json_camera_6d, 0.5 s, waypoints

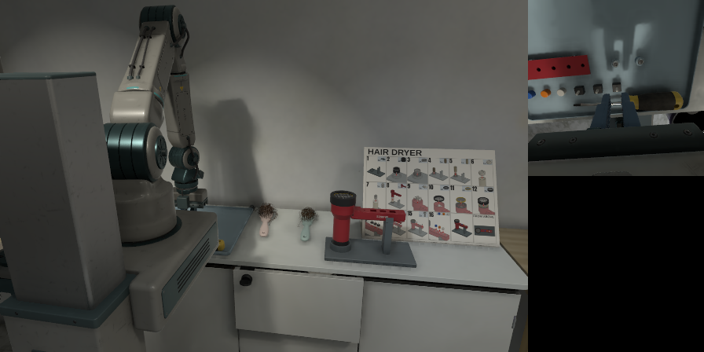R -229 157 1146, 2 95 31, 98 4 -19, 16. Base. Camera 557, -2 -95 -31
{"arm": {"position": [-0.229, 0.157, 1.146], "rotation": [0.190, -0.307, 0.932, 0.982, 0.043, -0.186], "gripper": 0.016}, "base": [0.000, 0.000, 0.000]}

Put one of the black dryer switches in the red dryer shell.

{"arm": {"position": [-0.226, 0.186, 1.159], "rotation": [0.190, -0.307, 0.932, 0.982, 0.043, -0.186], "gripper": 0.016}, "base": [0.000, 0.000, 0.000]}
